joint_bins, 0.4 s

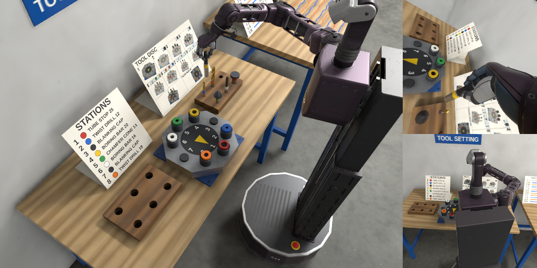R joints 79 48 -67 99 78 -70 11, 550 -136 1104, 0 0 -100, 79 61 -1, 9, tips 13 29 104, 20 52 105, 5 50 105, -8 35 47, -18 35 43. Torso joints 736. Base. Camera 220 920 1997, 19 -58 -79, -95 -32 1

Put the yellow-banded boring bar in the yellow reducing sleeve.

128 84 115 120 98 128 165 0 128 128 128 128 128 128 128 128 128 128 128 128 128 128 128 128 128 128 128
